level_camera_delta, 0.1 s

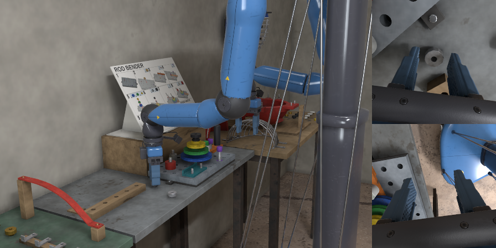R 225 408 1573, 0 100 0, 87 0 -50, 58. L -119 518 1363, 0 100 0, 20 0 -98, 43. Base. Camera 546, -1 23 97, 100 2 0

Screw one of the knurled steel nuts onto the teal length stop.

R500500500 L500504500500501500500 B500500500
